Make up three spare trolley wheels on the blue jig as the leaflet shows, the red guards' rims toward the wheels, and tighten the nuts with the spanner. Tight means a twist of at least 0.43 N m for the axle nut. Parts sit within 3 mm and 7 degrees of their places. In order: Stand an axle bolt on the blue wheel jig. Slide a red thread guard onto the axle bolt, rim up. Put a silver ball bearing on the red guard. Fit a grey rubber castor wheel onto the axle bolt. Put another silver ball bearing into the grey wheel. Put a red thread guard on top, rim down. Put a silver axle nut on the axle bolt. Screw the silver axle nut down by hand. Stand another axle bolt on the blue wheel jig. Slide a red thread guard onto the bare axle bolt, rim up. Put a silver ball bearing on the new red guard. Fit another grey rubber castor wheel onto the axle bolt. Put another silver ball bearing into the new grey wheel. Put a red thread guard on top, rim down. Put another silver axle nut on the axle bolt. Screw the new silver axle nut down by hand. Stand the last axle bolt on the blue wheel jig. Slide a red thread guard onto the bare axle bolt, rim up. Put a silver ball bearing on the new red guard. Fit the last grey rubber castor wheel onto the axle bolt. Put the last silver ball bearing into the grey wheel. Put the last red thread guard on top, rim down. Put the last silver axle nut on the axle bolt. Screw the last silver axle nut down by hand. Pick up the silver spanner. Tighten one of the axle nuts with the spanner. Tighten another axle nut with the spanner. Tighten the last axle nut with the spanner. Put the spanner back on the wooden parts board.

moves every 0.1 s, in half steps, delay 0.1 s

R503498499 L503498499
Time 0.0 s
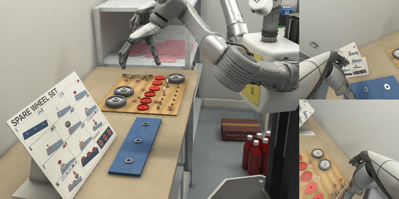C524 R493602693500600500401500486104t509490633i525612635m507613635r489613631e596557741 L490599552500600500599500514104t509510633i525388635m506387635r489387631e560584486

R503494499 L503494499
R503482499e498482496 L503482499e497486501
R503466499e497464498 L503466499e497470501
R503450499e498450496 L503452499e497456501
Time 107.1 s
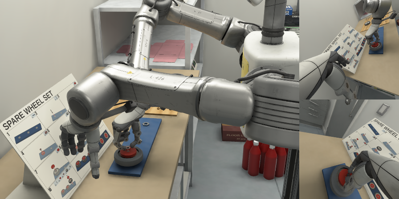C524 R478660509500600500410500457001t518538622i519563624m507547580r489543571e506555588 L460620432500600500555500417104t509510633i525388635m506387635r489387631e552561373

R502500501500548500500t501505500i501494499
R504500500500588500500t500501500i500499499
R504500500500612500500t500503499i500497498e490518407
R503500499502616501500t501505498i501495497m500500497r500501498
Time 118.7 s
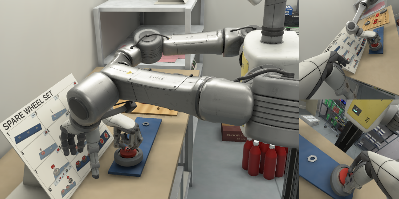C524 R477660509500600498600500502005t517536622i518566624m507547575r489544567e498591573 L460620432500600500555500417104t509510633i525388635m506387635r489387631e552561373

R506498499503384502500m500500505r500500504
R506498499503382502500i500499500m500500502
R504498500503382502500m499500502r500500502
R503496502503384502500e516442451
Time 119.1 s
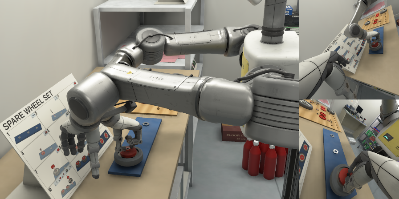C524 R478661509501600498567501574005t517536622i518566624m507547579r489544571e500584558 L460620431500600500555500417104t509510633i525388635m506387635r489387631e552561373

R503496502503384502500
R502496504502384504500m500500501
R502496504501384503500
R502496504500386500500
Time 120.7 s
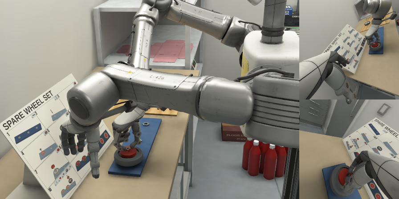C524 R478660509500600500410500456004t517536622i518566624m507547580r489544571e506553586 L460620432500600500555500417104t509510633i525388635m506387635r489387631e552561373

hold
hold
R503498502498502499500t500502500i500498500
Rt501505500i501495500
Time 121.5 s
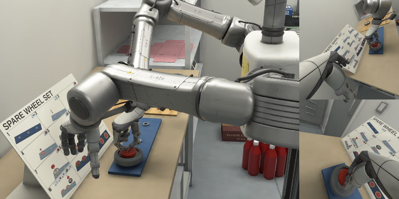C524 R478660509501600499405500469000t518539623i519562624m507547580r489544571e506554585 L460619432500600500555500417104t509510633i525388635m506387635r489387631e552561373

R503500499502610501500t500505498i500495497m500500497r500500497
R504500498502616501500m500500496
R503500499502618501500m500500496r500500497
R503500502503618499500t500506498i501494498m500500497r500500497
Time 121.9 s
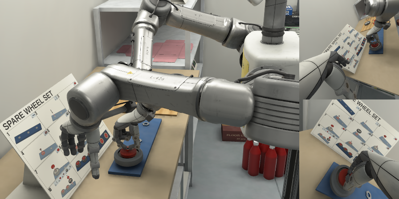C524 R478660509500600499411501546000t518539622i519562624m507547576r489544568e504558568 L460620431500600500555500417104t509510633i525388635m506387635r489387631e552561373

R502500501503616499500t500507497i501493497m500500497r500500497
R503500499503616499500t500507497m500500497r500500497
R503502499500616500500t501508497i502492496m500500497r500501497
R503502499500616500500t501508497m500500497r500501497
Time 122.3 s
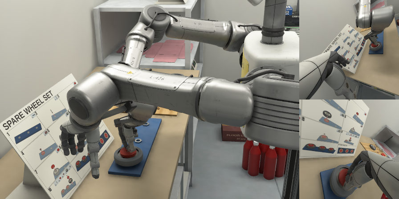C524 R478660509500600499473501596000t518539622i519562624m507547572r489544564e503569557 L460620432500600500555500417104t509510633i525388635m506387635r489387631e552561373

R502500501500616500500
R502502501501616498500t501508497m500501497r500501498
R502502501501616498500
R502502501500616500500e491558518
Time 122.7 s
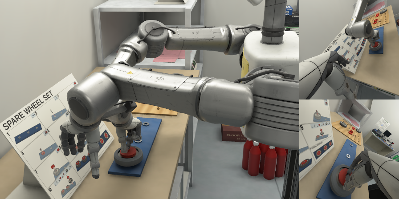C524 R478660509500600500552500586000t518540622i520562624m507548569r489546561e501582556 L460620432500600500555500417104t509510633i525388635m506387635r489387631e552561373

R501502503500616500500t501508497m500501499r500501499
R501502503498616499500
R501502503498616499500
R501500506498618499500
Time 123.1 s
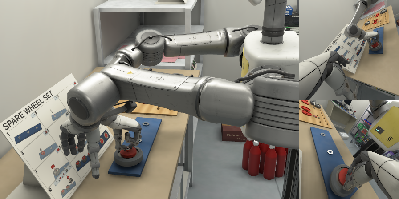C524 R478660509500600500598500521000t518540622i520562624m507549568r489546560e499590566 L460620432500600500555500417104t509510633i525388635m506387635r489387631e552561373

R502500504498618499500e494516605
R502502504498618499500
R502502504498616499500
R501500506497616501500
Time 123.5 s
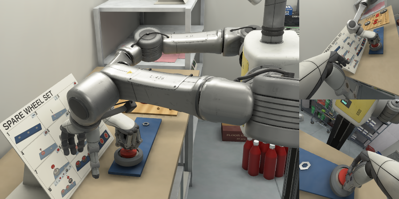C524 R478660509500600501582501443000t518539622i520562624m507549568r489546560e499591589 L460620432500600501555500417104t509510633i525388635m506387635r489387631e552561373

R502500504497618501500
R502500504497618501500
R502502504496618500500
R503500502496610500500
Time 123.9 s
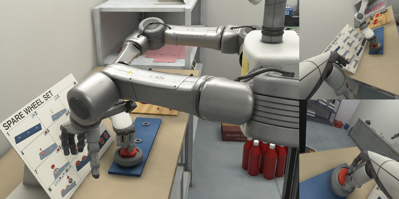C524 R477660509500600502514501401000t518539622i520562624m507549568r489546560e504582606 L460619432500600500555500417104t509510633i525388635m506387635r489387631e552561373

R505500503496570500500
R503500502497528501500
hold
hold
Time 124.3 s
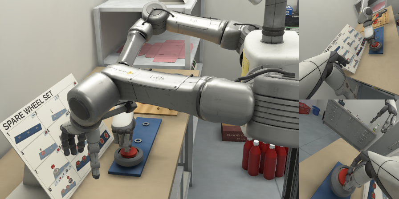C524 R478660509501600500483500401000t518540622i520562624m507549568r489546560e505571606 L460620431500600501555500417104t509510633i525388635m506387635r489387631e552561373

hold
hold
Rt501506498i500494498
R502500501500498500500t500502499i500498499
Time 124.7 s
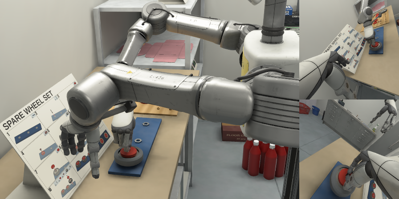C524 R478660509501600500483500401000t518540622i519562624m507549568r489546560e505571606 L460620432500600500555500417104t509510633i525388635m506387635r489387631e552561373

R502500501500496500500t500499500i500501500
R503500502499486502500
R503500502501450503500t500499500i500502500
R502500501502412501500t500498500
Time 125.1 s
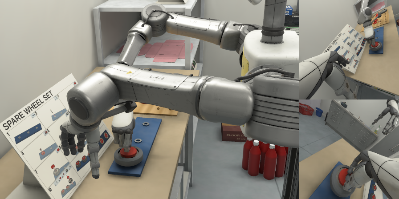C524 R478661509500600500498500400001t518539622i519563624m507549568r489546560e505577608 L460619431500600500555500417104t509510633i525388635m506387635r489387631e552561373

R500500500500390500500t500497500i500503500
R501498498498384499500
R503498499501384498500
R504498498501384498500
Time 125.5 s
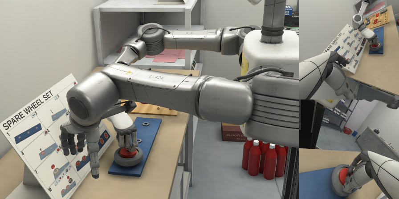C524 R477661509500600499569500428005t517536622i519566624m507549568r489546560e500592596 L460620432500600500555500417104t509510633i525388635m506387635r489387631e552561373

R504496498502384501500m500499505r500498505
R503498499502384501500i499500500m500499506
R504498500503382502500m500500506r500499506
R504498500503382502500m500500506r500499506
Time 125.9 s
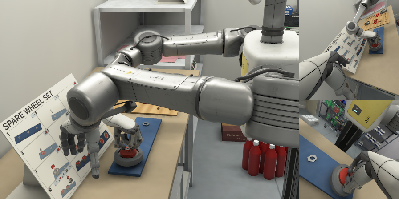C524 R477661509500600498600500502005t517536622i519566624m507548574r489544566e498592573 L460620432500600500555500417104t509510633i525388635m506387635r489387631e552561373

R504496500503384502500m500499505r500499505
R503496499503384502500m500499504
R504496500503384502500m500500502
R504496500503384502500m500500502r500500501e514446450
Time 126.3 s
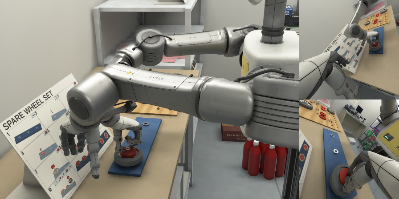C524 R478661509501600498567501574005t517536622i518567624m507547579r489543571e500585558 L460620431500600500555500417104t509510633i525388635m506387635r489387631e552561373

R503496502502384504500
R501496503502384504500
R501496503501384503500
R503496502502384501500
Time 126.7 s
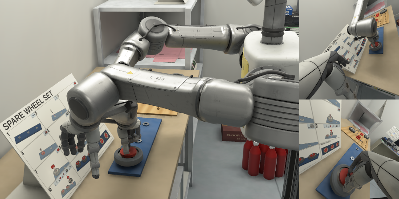C524 R478661509500600499492501600005t517536622i518567624m507546580r489543571e502573556 L460619431500600500555500417104t509510633i525388635m506387635r489387631e552561373

R503496502502384501500
R503496502499386502500
R503496502499386502500
R502496504499386502500
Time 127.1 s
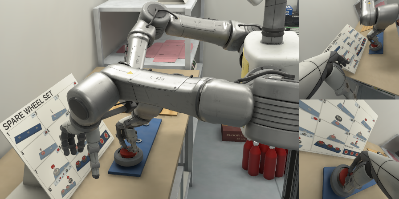C524 R478661509500600500421500562005t517536622i518567624m507546580r489543571e503562564 L460620432500600501555500417104t509510633i525388635m506387635r489387631e552562373

R502496504499386502500e506462574
R502498504498386499500
R502498501498386499500
R501498503497394501500e508490585
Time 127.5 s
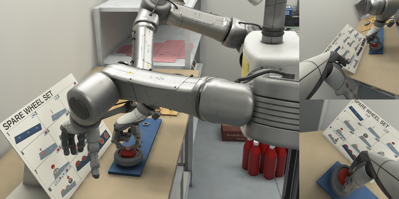C524 R478661509501600501401501485005t517536622i518567624m507547580r489543571e505555580 L460620432500600501555500417104t509510633i525388635m506387635r489387631e552561373

R502498504497430501500
R503496502497472501500
hold
hold
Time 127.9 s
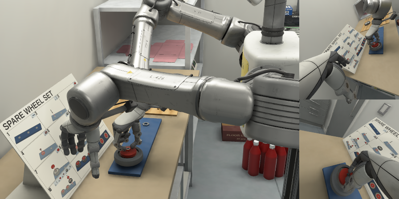C524 R478661509500600500410500456005t517536622i518567624m507547580r489543571e506554587 L460620431500600500555500417104t509510633i525388635m506387635r489387631e552561373

Rt500502500i500498500
R501498503498502499500t501505500i501495500
R501498503498504499500
R502498501500512500500t501505500i501495500
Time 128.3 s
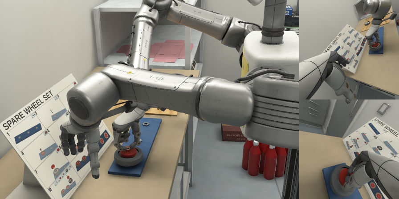C524 R478661509500600500410500457000t518539622i519563624m507547580r489543571e506554588 L460620432500600500555500417104t509510633i525388635m506387635r489387631e552561373

R502500501500548500500t500501499i500498499
R503500499500588500500t500504498i500496497m500500499r500500499
R503502499500612500500t500505498i500495497m500500497r500500497e490520407
R503500499502616501500m500500496
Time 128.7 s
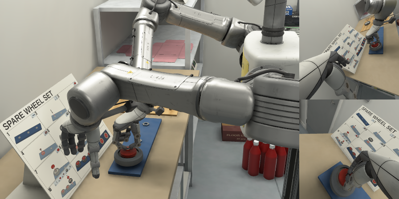C524 R478661509501600499400501507000t518539622i519562623m507547579r489544570e504557577 L460619432500600500555500417104t509510633i525388635m506387635r489387631e552561373

R503500499503618499500t501506498r500500497
R504500500503616499500t500507498i501494498m500500497r500500497
R503500502503616499500t500508497i501493497m500500497r500500497
R502500501503616499500
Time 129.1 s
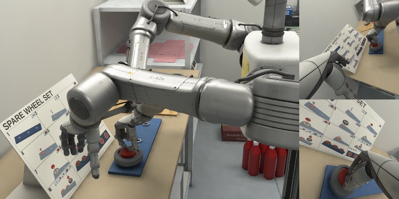C524 R478660509500600499437501578000t518540622i519562624m507547574r489544566e503564562 L460620432500600500555500417104t509510633i525388635m506387635r489387631e551561373

R503502499501616498500t501508497m500500497r500501497
R503502499500616500500
R502502501500616500500t501508497m500500497r500501497
R502502501500616500500
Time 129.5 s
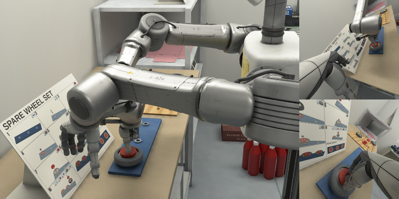C524 R478660509500600499513501599000t518540622i519562624m507547571r489545563e502576555 L460620432500600500555500417104t509510633i525388635m506387635r489387631e552561373

R502502501501616498500t501508497m500501497r500501498
R502500501500616500500
R501500503498616499500
R501502503498618499500
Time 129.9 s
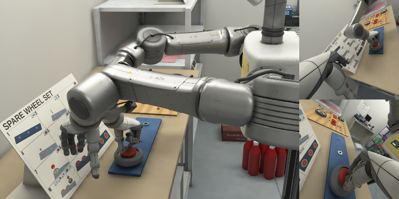C524 R478660509500600500581500558000t518540622i519562624m507548568r489546561e500588560 L460620431500600500555500417104t509510633i525388635m506387635r489387631e552561373

R501502503498618499500
R501502503500616500500e492526585
R502502504498616499500
R502502504498618499500
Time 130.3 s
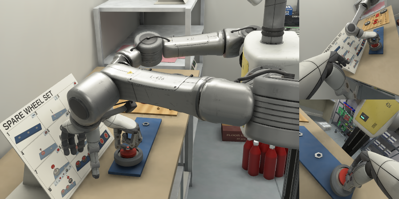C524 R478661509500600501598501481000t518540622i519562624m507548568r489546561e498593577 L460619432500600500555500417104t509510633i525388635m506387635r489387631e552561373

R501500506497618501500
R501500506497618501500
R502500504496618500500
R502502504496616500500t500508497m500501499r500501499
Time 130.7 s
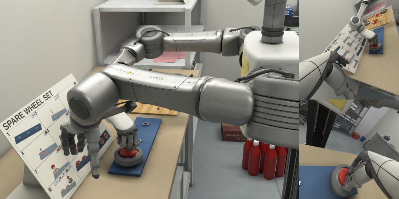C524 R477661509500600502552501415000t518540622i519562624m507548568r489546561e501591600 L460620432500600501555500417104t509510633i525388635m506387635r489387631e552561373

R502502504496616500500t500508497
R503500502497608501500t500508497e519394523
R503500502496570500500t500508497
R503498502496530500500t500508497
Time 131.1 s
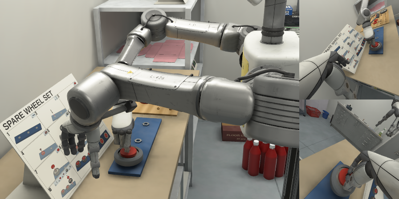C524 R478661509501600500486501401000t518540622i519562624m507549567r489547560e505574607 L460620431500600500555500417104t509510633i525388635m506387635r489387631e552562373

R502500504497506501500t500508497
Rt500508497
Rt500508497
Rt500508497
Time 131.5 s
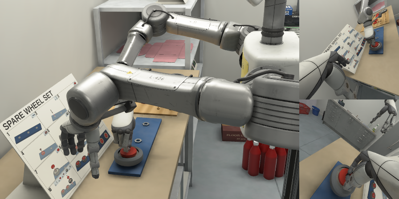C524 R478661509500600499483499401000t518540622i519562624m507549567r489547560e505573607 L460619432500600500555500417104t509510633i525388635m506387635r489387631e552562373

Rt500506498i501494498
Rt500502499i500498499
R502500501500498500500t500499500i500501500
R502500501500496500500
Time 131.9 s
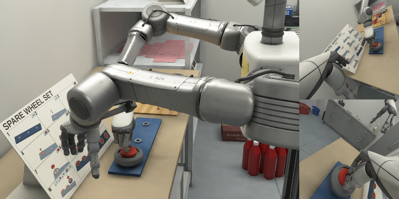C524 R478661509500600499484499401000t518539622i519563624m507549567r489547560e505573607 L460620432500600500555500417104t509510633i525388635m506387635r489387631e552562373

R502500501500488500500t500499500i500502500
R502500501502450501500t500498500
R502500501502412501500t500497500i500502500
R502500501500390500500m500499503r500499503
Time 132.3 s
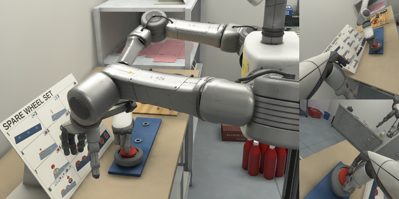C524 R478661509500600501516501401003t517537622i519565624m507549567r489547560e504585608 L460619432500600500555500417104t509510633i525388635m506387635r489387631e552562373

R501498498498384499500m500499505r500498505
R504496498500384500500
R503496499500384500500
R503496499502384501500m500500502
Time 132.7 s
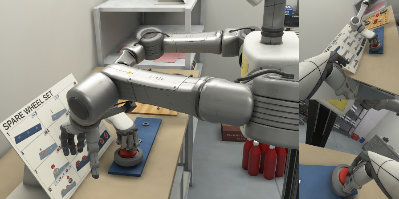C524 R477661509500600499583499444005t517536622i519566624m507548572r489545565e499594590 L460620431500600500555500417104t509510633i525388635m506387635r489387631e552562373

R503498499502384501500m500499504r500499503
R504498500503384502500m500499506r500499505
R504496500503382502500
R504496500503384502500r500500503
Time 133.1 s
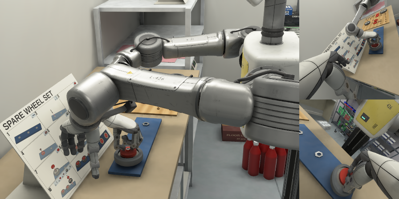C524 R478661509500600498598500522004t517536622i519566624m507547578r489544569e499592568 L460620432500600500555500417104t509510633i525388635m506387635r489387631e552562373

R504496500503384502500m499501502
R503498502503384502500
R503496502502384504500r500500501
R502496501502384504500m500500501e512440470
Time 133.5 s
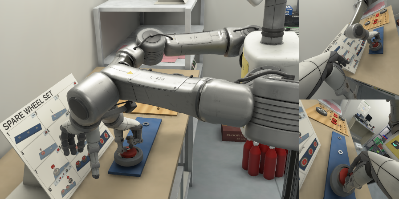C524 R478661509501600498551501586004t517536622i519566624m506547580r489544571e501584557 L460620431500600500555500417104t509510633i525388635m506387635r489387631e552562373

R501496503502384504500
R502496504501384503500
R503496502502384501500
R502496501502384501500
